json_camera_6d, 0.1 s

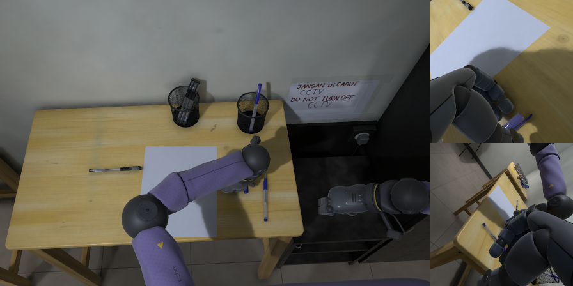R 283 162 945, -12 26 96, -99 -10 -10, 19, tips 19 1 106, 26 36 98, 7 36 98. L 67 122 1079, 37 45 82, 93 -20 -31, 21, tips 17 -2 105, 26 -38 98, 7 -38 98. Camera 1012, -1 -50 -87
{"right": {"position": [0.283, 0.162, 0.945], "rotation": [-0.068, 0.961, -0.269, -0.990, -0.098, -0.099], "gripper": 0.019, "thumb": [0.019, 0.001, 0.106], "index": [0.026, 0.036, 0.098], "middle": [0.007, 0.036, 0.098]}, "left": {"position": [0.067, 0.122, 1.079], "rotation": [-0.024, -0.871, 0.491, 0.931, -0.199, -0.307], "gripper": 0.021, "thumb": [0.017, -0.002, 0.105], "index": [0.026, -0.038, 0.098], "middle": [0.007, -0.038, 0.098]}}

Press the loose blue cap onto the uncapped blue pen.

{"right": {"position": [0.283, 0.162, 0.945], "rotation": [-0.068, 0.961, -0.268, -0.990, -0.098, -0.099], "gripper": 0.019, "thumb": [0.019, 0.000, 0.106], "index": [0.026, 0.036, 0.098], "middle": [0.007, 0.036, 0.098]}, "left": {"position": [0.072, 0.126, 1.087], "rotation": [-0.017, -0.871, 0.491, 0.932, -0.192, -0.308], "gripper": 0.021, "thumb": [0.017, -0.002, 0.105], "index": [0.026, -0.038, 0.099], "middle": [0.007, -0.038, 0.098]}}
